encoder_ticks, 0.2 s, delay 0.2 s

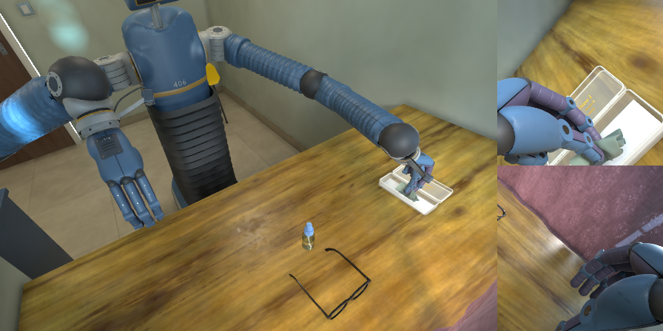R joints 103 45 -71 90 -113 84 -138, 880 -283 300, 0 0 -100, 100 0 0, 70, tips 15 -1 143, 23 84 142, 6 84 142, -10 85 137. L joints 85 24 -61 49 28 -105 98, 1010 398 32, 0 0 -100, -7 -100 0, 0, tips 14 -33 144, 23 -48 142, 6 -48 142, -10 -36 57. Torso joints 223. Camera 1291 -246 660, -70 31 -65, 49 86 -11
3222,2561,1236,3069,761,3000,478,70,15,-1,143,23,84,142,6,84,142,-10,85,137,3016,2323,1351,2607,2366,848,3166,0,14,-33,144,23,-48,142,6,-48,142,-10,-36,57,223

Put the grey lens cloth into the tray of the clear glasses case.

3222,2561,1236,3069,761,3000,478,70,15,-1,142,23,84,142,6,84,142,-10,85,137,3022,2325,1354,2609,2365,841,3161,51,15,-4,143,24,-74,143,6,-72,142,-9,-34,67,223
